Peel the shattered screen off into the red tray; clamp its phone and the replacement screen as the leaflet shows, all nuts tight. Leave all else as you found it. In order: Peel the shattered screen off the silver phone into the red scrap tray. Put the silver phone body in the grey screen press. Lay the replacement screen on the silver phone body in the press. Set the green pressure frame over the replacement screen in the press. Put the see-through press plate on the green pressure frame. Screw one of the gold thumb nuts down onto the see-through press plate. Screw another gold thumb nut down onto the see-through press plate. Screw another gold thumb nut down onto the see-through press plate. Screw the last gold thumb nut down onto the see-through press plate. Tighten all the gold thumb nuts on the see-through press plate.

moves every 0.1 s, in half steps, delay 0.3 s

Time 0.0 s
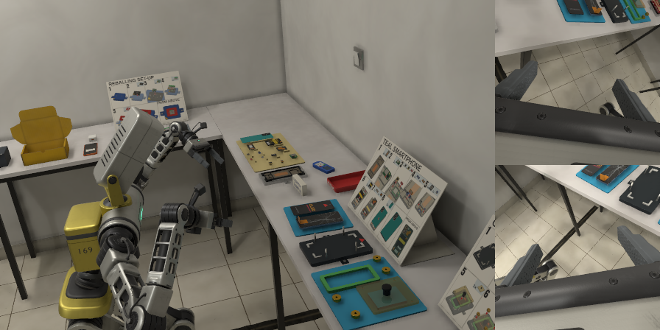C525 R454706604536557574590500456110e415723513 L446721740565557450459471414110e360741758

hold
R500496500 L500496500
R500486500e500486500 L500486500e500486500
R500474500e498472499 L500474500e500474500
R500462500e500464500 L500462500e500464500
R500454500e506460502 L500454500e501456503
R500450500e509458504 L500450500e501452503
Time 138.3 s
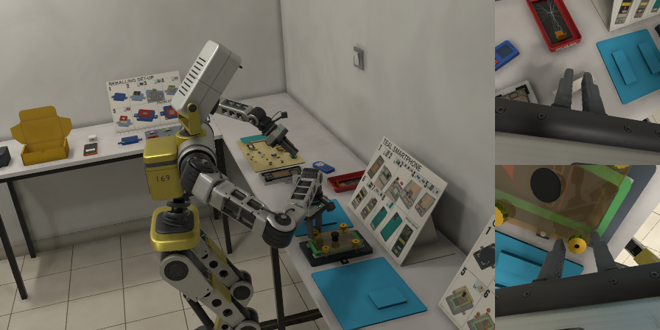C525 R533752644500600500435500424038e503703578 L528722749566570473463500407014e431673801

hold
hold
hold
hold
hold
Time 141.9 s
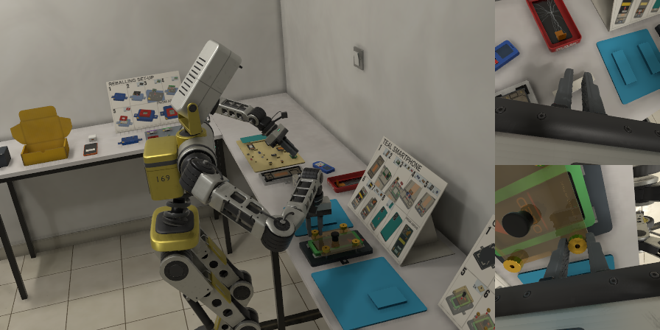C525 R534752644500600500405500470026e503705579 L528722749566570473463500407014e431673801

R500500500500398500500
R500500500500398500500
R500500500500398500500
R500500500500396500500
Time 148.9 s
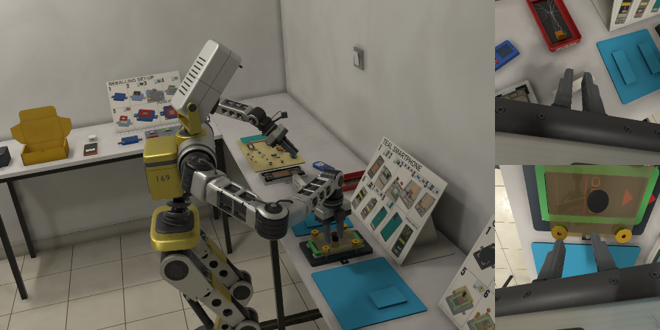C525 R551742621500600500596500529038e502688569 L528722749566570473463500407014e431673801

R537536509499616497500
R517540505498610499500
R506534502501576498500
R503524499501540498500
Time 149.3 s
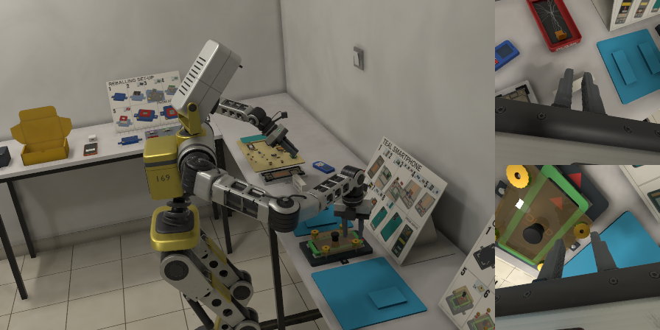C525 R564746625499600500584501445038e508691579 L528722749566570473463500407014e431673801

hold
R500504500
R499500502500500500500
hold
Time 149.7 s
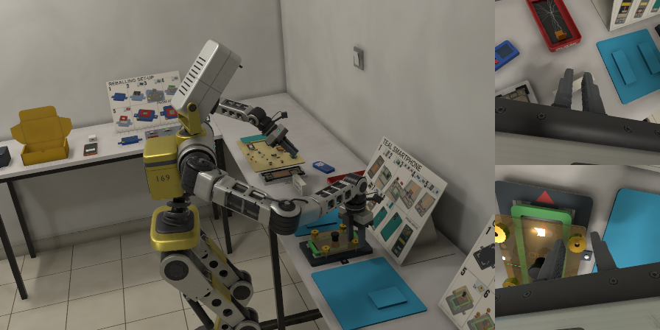C525 R565752625500600500557500418038e508694581 L528722749566570473463500407014e431673801

R500500500
R500500500500500500462
hold
hold
hold
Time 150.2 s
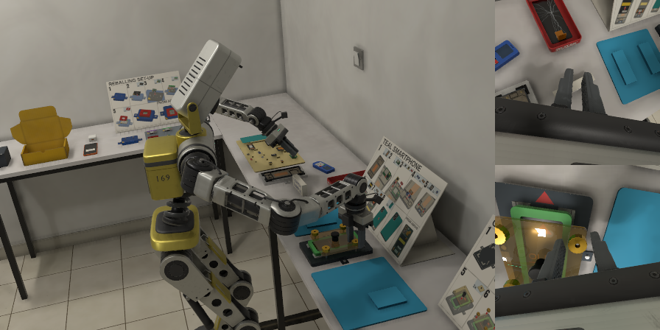C525 R565752625500600500557500418025e508694581 L528722749566570473463500407014e431673801

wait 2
R500500500500458500500
R500498500500416500500
R500498500500400500500
R500496500501398498500
R500496500501396498500
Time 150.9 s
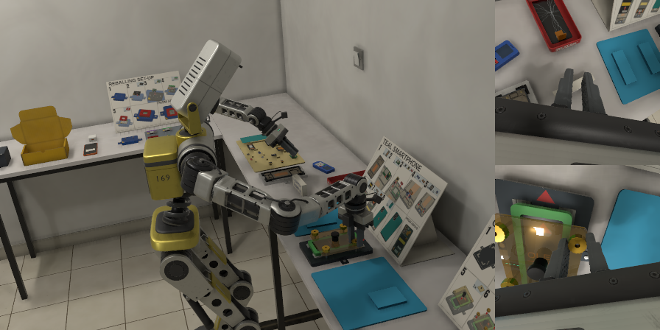C525 R565752625500600500573500432025e508693581 L528722749566570473463500407014e431673801

R499496502500398500500
R499496502500398500500
R499496502500396500500
R499496502500398500500
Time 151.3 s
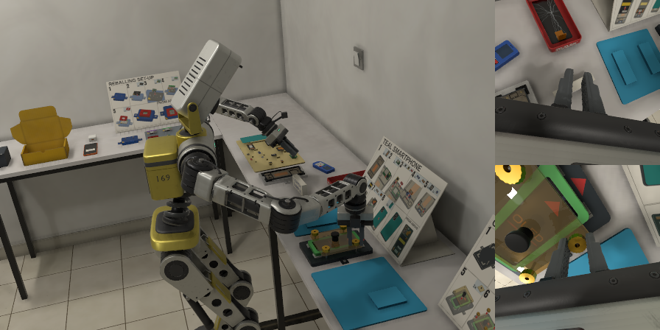C525 R565752625500600500600500500025e508692580 L528722749566570473463500407014e431673801

R499496502500398500500
R497496501500398500500
R497496501500404500500
R497496501500440500500
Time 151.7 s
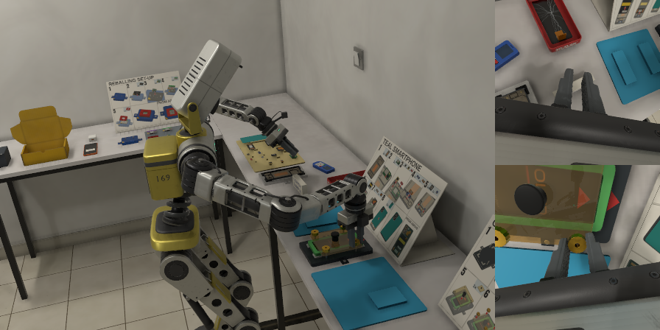C525 R565752625500600500566500575025e509691580 L528722749566570473463500407014e431673801

R498496499500478500500
hold
hold
R500500500
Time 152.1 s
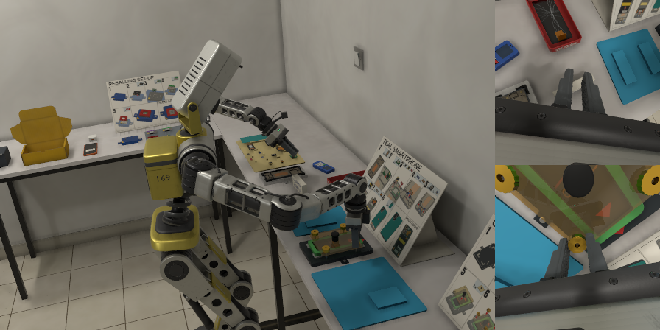C525 R565752625500600500526500596025e509690580 L528722749566571473463500407014e431673801

hold
hold
hold
R498500499500500500513
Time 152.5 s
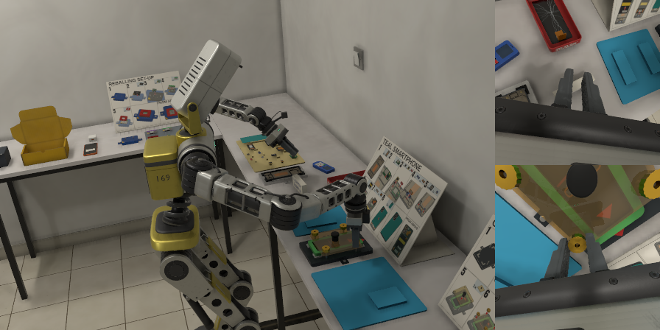C525 R565752625500600500526500597025e509690580 L528722749566570473463500407014e431673801

hold
hold
R500500500
hold
hold
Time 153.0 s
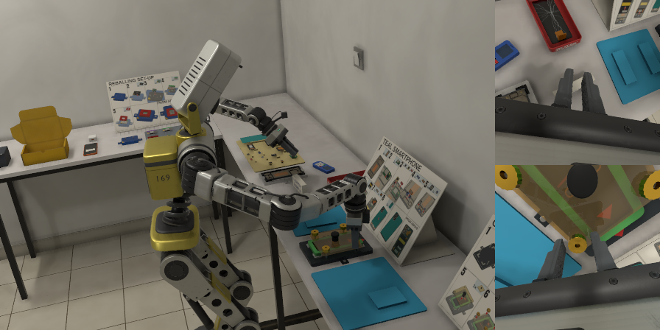C525 R565752625500600500526500597038e509690580 L528722749566570473463500407014e431673801

R499478502499548502500
R497458507499598502500
R491454533500614500500
R484462560500616500500
R481476579500614500500
R482494583500612500500
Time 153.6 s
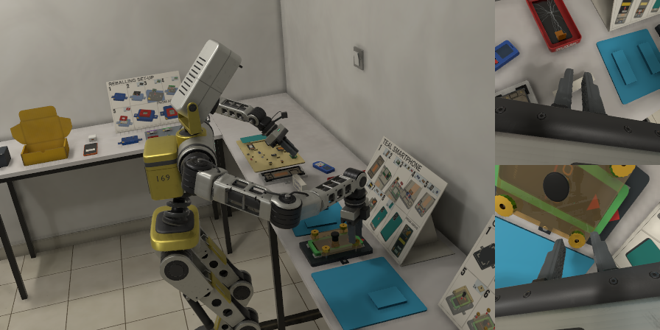C525 R564745628500600500574500568038e510688581 L528722749566570473463500407014e431673801

R482512572500614500500
R484524560500616500500
R491532539500616500500
R497538518502612501500
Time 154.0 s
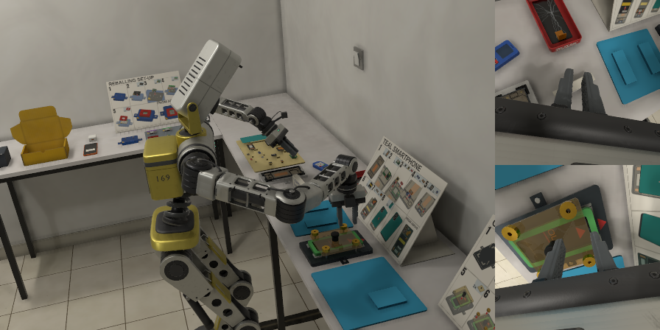C525 R560744646500600500598500478038e513690590 L528722749566570473463500407014e431673801

R500534506502582501500
R499526502500544500500
R500512500500518500500
hold
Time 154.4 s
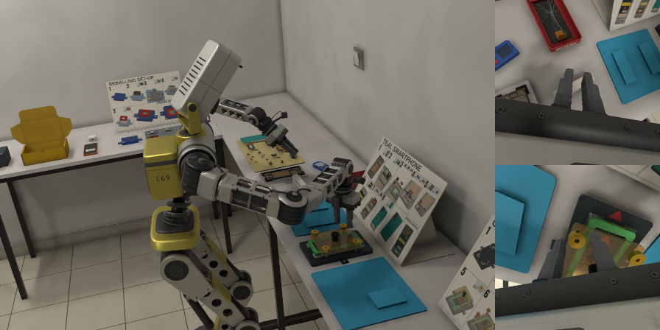C525 R559750650500600500564501423038e513695594 L528722749566570473463500407014e431673801

R500500500
hold
R500500500500500500463
hold
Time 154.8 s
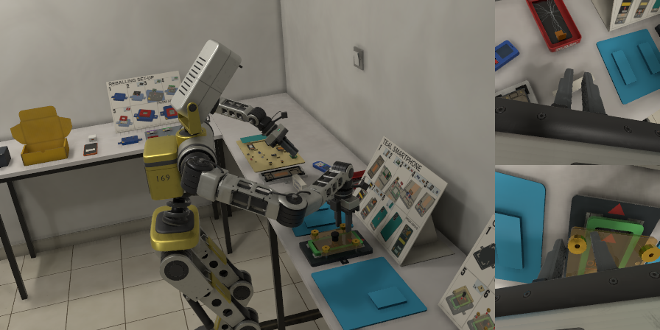C525 R559752650500600500557501418038e513696594 L528722749566570473463500407014e431673801

hold
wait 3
R500498500500458500500
R500498500500416500500
R500496500501400498500
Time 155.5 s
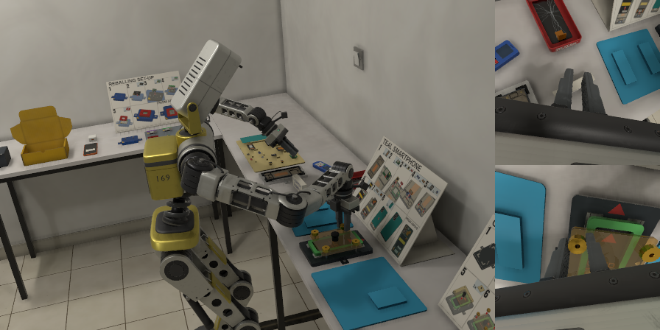C525 R559752650500600500557501418025e513696594 L528722749566570473463500407014e431673801

R500496500501398498500
R500496500500398500500
R500496500500400500500
R500496500500400500500
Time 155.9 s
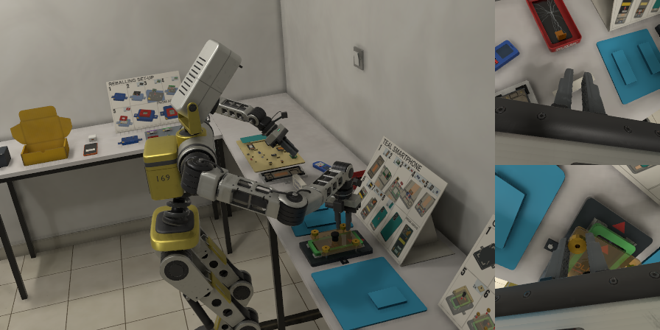C525 R559752650500600500593500464025e514694594 L528722749566570473463500407014e431673801

R500496500500400500500
R500496500500400500500
R500496500500398500500
R500496500500398500500
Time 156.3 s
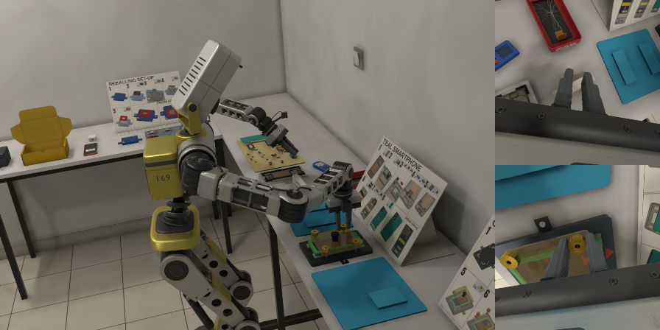C525 R559752650500600500593500537025e514692594 L528722749566570473463500407014e431673801

R500496500500406500500
R500496500500442500500
hold
hold
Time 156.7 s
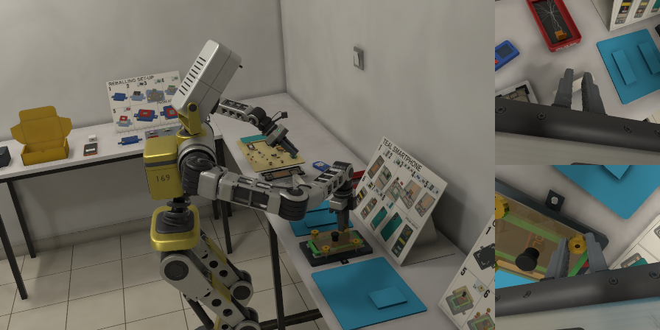C525 R559752650500600500542500591025e515690593 L528722749566570473463500407014e431673801

R500496500500500500500
R500500500
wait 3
R500500500500500500514
hold
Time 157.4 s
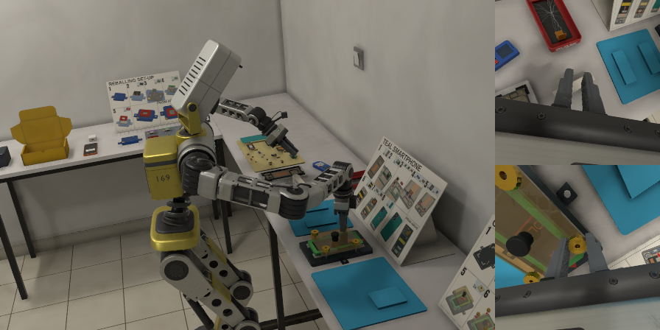C525 R559752650500600500526500597025e515690594 L528722749566570473463500407014e431673801

hold
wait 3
R498478499500548500500
R493458497500596500500
R469454492500612500500
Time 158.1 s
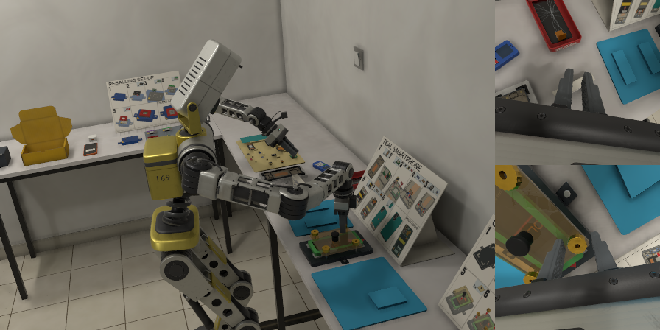C525 R559752650500600500526500597039e515690594 L528722749566570473463500407014e431673801

R441462485500612500500
R425476483500612500500
R418494480500612500500
R423510482499612502500
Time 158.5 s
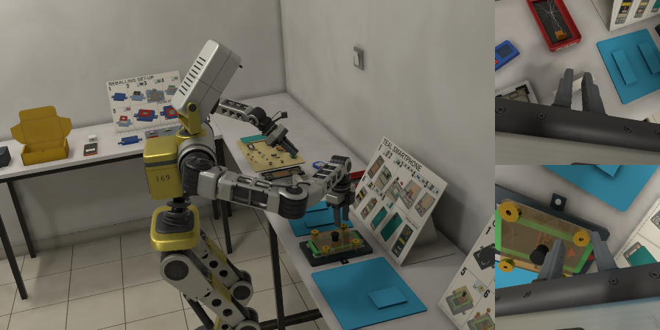C525 R552743648500600500586500551039e513688588 L528722749566570473463500407014e431673801

R437522485499614502500
R459534490499616502500
R479540494502614501500
R493536497502586501500
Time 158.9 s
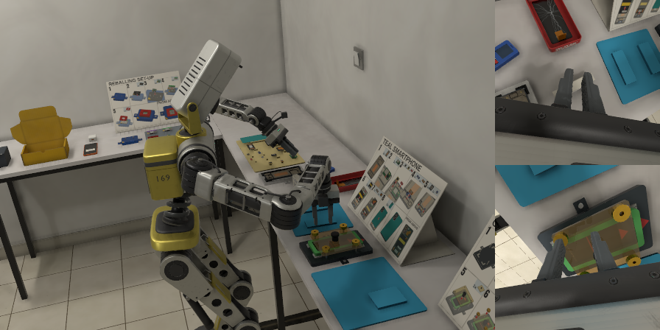C525 R538743645500600500598500481039e507692579 L528722749566570473462500407014e431673801

R497526501500548500500
R499514502500520500500
hold
hold
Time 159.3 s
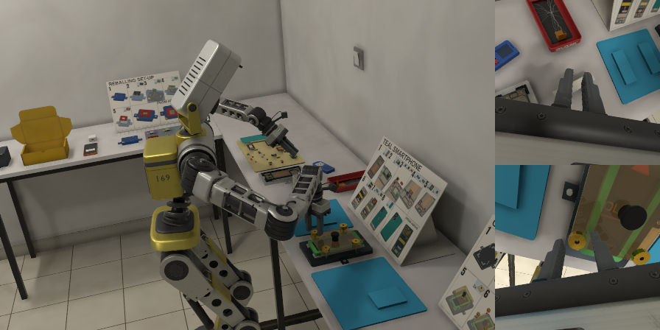C525 R533751644500600500561500421039e505697577 L528722749566570473463500407014e431673801

hold
R502500501500500500462
hold
R500500500
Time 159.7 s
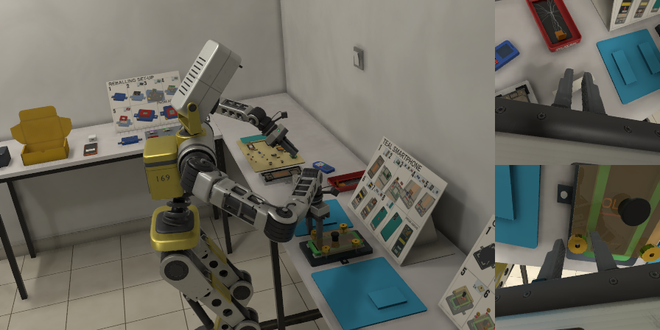C525 R533752644500600501557500418039e505698577 L528722749566570473463500407014e431673801

hold
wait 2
R500498500500458500500
R500498500498416499500
R500496500500398500500
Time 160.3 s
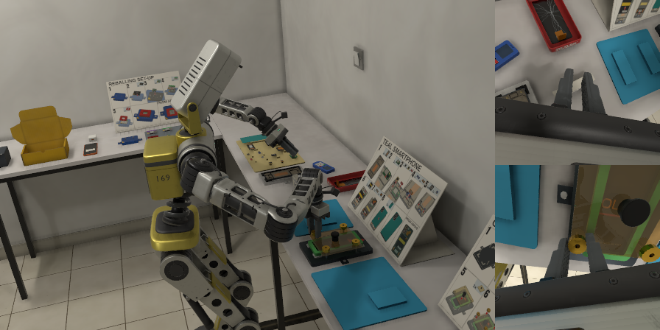C525 R534752644500600501560500420025e505698577 L528722749566570473463500407014e431673801

R500496500500398500500
R500496500500398500500
R500496500500398500500
R500496500500398500500
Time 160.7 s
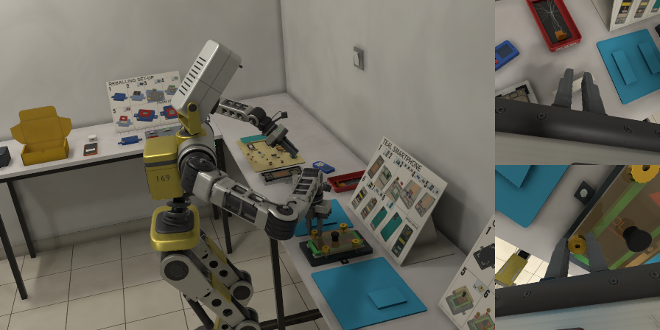C525 R534752644500600500596500472025e506695577 L528722749566570473463500407014e431673801

R500496500500400500500
R500496500500400500500
R500496500500400500500
R500496500500400500500
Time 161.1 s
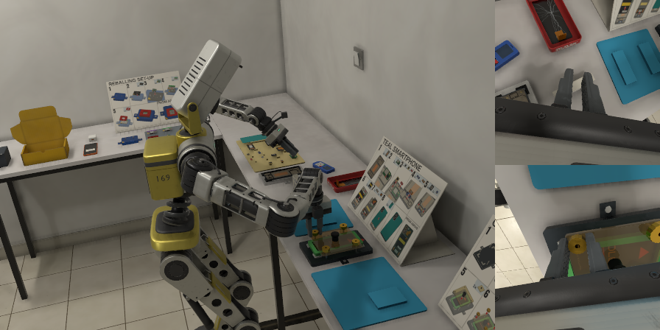C525 R534752644500600500589500546025e506693577 L528722749566570473463500407014e431673801

R500496500500406500500
R500496500500440500500
hold
hold
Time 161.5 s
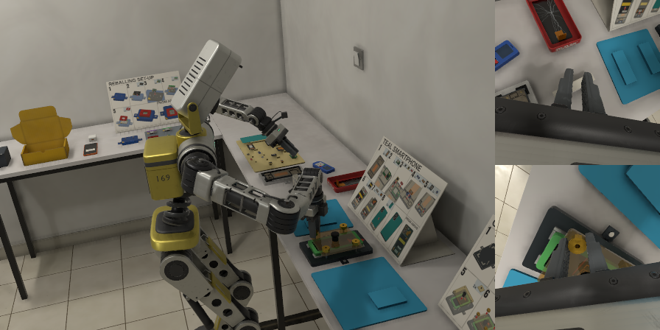C525 R534752644500600500530500596025e507691577 L528722749566570473463500407014e431673801

hold
R500500500
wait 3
R500500500500500500513
hold
hold
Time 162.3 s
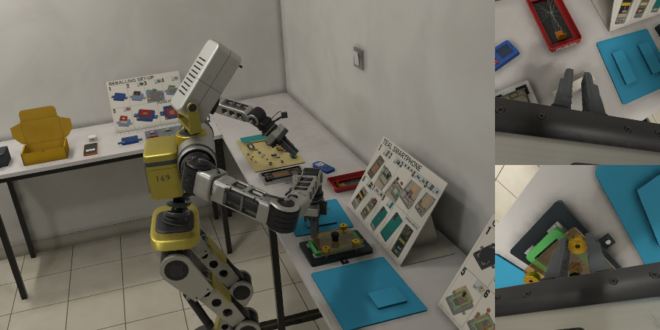C525 R534752644500600500526500597025e507691577 L528722749566570473463500407014e431673801

hold
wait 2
R503474499500488500500
R512450498500478500500
R548450493500474500500
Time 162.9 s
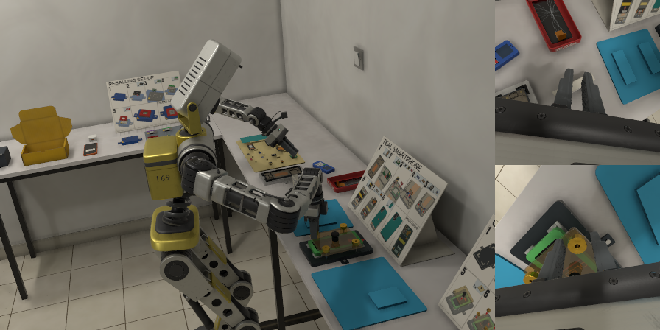C525 R534752644500600500526500597038e507691577 L528722749566570473463500407014e431673801

R584466489500474500500
R605484486500474500500
R609496486500474500500
R602506487500474500500
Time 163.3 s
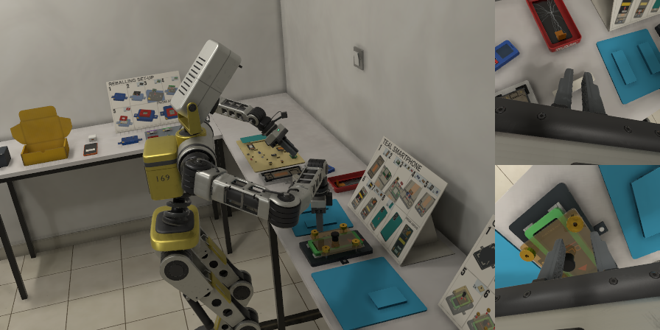C525 R546742642500600500506500600038e509686579 L528722749566570473463500407014e431673801

R588516490501474498500
R559532494501472498500
R532546496499474497500
R512544496499486497500
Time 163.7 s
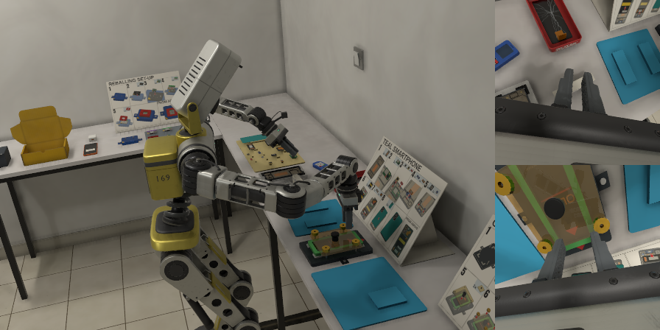C525 R565744640499600500489500599038e514685589 L528722749566570473463500407014e431673801

R503532499
R500516500
hold
R500500500
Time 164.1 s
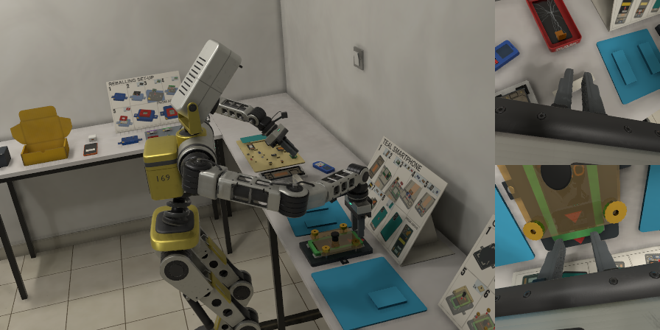C525 R569752639500600500477500597038e515688592 L528722749566570473463500407014e431673801

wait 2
R500508500
R500514500
R500514500500498500500
R500510500
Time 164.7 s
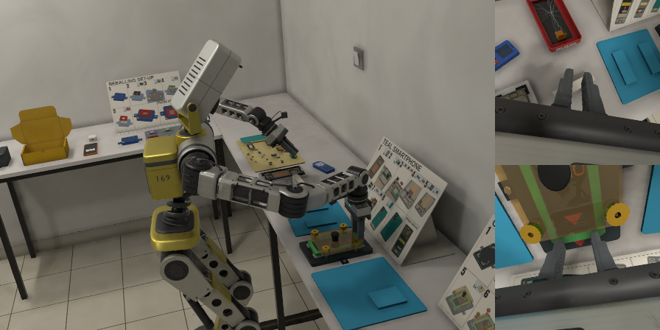C525 R569753639500600500477500597038e515689592 L528722749566570473463500407014e431673801

hold
R501508498
R501508496
hold
R502508494
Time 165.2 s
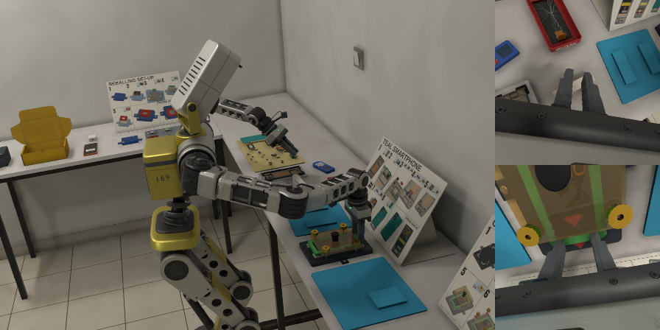C525 R569754639500600500476500597037e515690593 L528722749566570473463500407014e431673801

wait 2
R502504494
R501500496
R500494500
R499488502
R499488502
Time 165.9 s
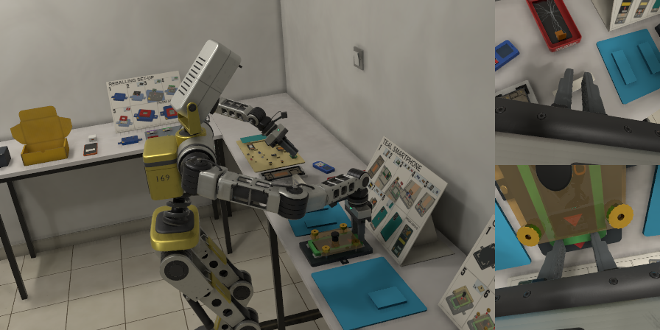C525 R569754639500600501476499597038e515690593 L528722749566570473463500407014e431673801

hold
hold
hold
R499506502
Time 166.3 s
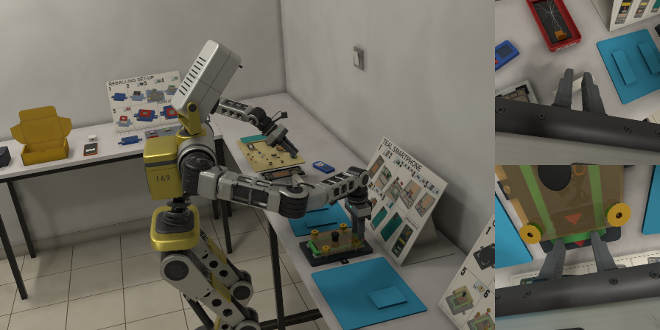C525 R569753639500600500476500597038e515689592 L528722749566570473463500407014e431673801

R499512502
R500514500
R501510498
hold
R502506494
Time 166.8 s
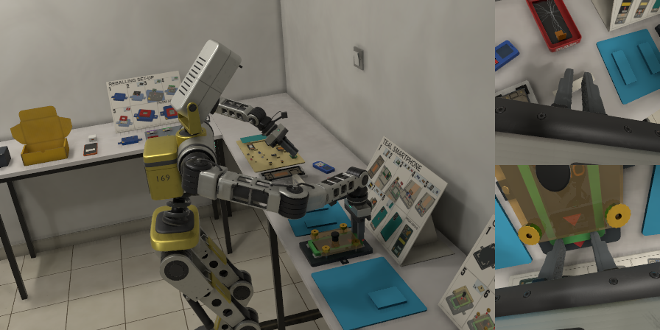C525 R569754639500600500476500597038e515690593 L528722749566570473463500407014e431673801

R501504492
R502504490
R502504490
R502504490
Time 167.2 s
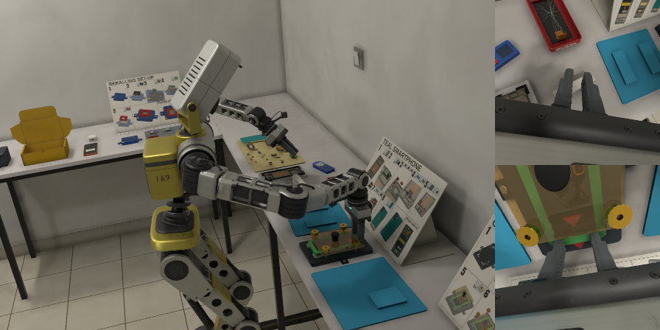C525 R569754639500600501476500597038e515690593 L528722749566570473463500407014e431673801

hold
hold
hold
R501500498
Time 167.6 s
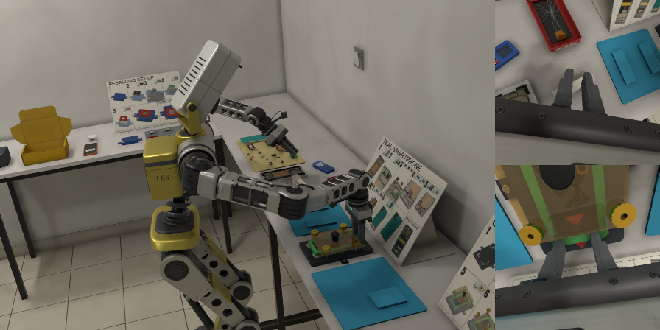C525 R570755638500600501476499597038e515690592 L528722749566570473463500407014e431673801

R499496502
R498492506
R497490507
R500492506
hold
